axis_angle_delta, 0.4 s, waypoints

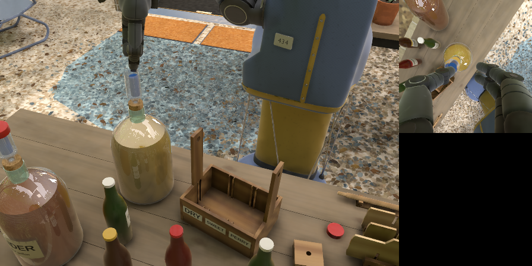R 641 -311 1149, 5 -14 -99, -82 -57 3, 45, tips 0 -35 177, 15 33 178, -15 33 179. Base. Camera 1275 170 1560, -69 -33 -65, -43 90 0

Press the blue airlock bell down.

position: -0.1 -0.1 -1.0; rotation: 0.03 0.27 -0.96 0.7; gripper: 4.5; thumb: 0.0 0.0 0.0; index: 0.0 0.0 0.0; middle: 0.0 0.0 0.0
base: 0.0 0.0 0.0
